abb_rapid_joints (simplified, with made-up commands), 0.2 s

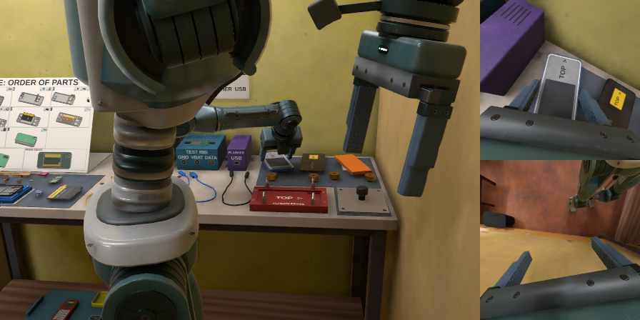R joints 12 133 -15 141 127 -68 28, 224 -331 337, -17 2 -98, -1 100 2, 110. L joints -1 33 5 85 -6 -83 -95, 365 581 31, 1 64 -77, 100 -3 0, 74. Torso joints 505. Base. Camera 1 -751 500, 18 93 -33, 98 -20 -3
T_ROB_R: MoveAbsJ [11.9,132.8,-14.7,140.7,126.8,-67.8,28.2], v10, fine, tool0;
T_ROB_R: g_MoveTo 110.0;
T_ROB_L: MoveAbsJ [-0.8,33.5,4.8,84.9,-6.5,-82.9,-94.8], v10, fine, tool0;
T_ROB_L: g_MoveTo 73.9;
Set_torso [505.1];
Set_base [0.0,0.0,0.0];

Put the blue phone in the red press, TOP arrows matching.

T_ROB_R: MoveAbsJ [12.2,132.8,-15.0,140.7,126.8,-67.8,28.0], v10, fine, tool0;
T_ROB_L: MoveAbsJ [-3.0,34.4,5.1,89.2,-5.3,-83.6,-96.5], v100, fine, tool0;
T_ROB_L: g_MoveTo 67.9;
Set_base [-0.1,0.0,0.0];
